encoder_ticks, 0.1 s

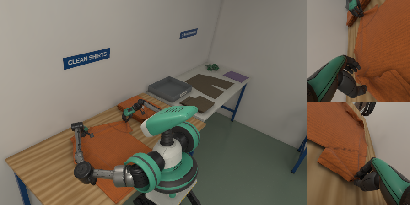R joints 73 45 -49 58 94 -66 -68, 678 -310 830, 22 -3 -98, 43 90 7, 0, tips 15 38 125, 21 51 126, 4 50 125, -13 47 122, -28 49 110. L joints 82 33 -59 73 76 -64 -42, 687 133 890, 29 14 -95, -39 92 2, 49, tips 15 -14 124, 21 -79 125, 4 -79 125, -12 -79 121, -28 -81 109. Torso joints 180. Base. Camera -381 822 1964, 49 -70 -51, -77 -63 11
2879,2555,1488,2713,3118,1302,1274,0,15,38,125,21,51,126,4,50,125,-13,47,122,-28,49,110,2983,2424,1373,2877,2909,1323,1575,49,15,-14,124,21,-79,125,4,-79,125,-12,-79,121,-28,-81,109,180,0,0,2048

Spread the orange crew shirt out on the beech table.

2879,2555,1488,2713,3118,1302,1274,0,20,73,108,19,31,117,5,42,120,-13,47,122,-28,49,110,2967,2449,1384,2915,2942,1293,1564,49,15,-14,124,21,-79,125,4,-79,125,-12,-79,121,-28,-81,109,180,0,0,2048
